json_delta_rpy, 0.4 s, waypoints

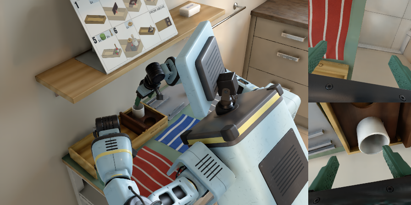R 617 -11 129, 42 1 -91, 0 100 1, 78. L 328 407 194, 0 0 -100, 0 100 0, 110. Base. Camera -299 819 1052, 57 -56 -61, -72 -69 -4

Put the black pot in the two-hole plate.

{"right": {"position": {"x": 15.8, "y": -157.0, "z": -1.5}, "rotation": {"roll": 0.0, "pitch": 0.1, "yaw": -0.1}}, "left": {"position": {"x": 0.0, "y": -0.2, "z": 0.1}}}
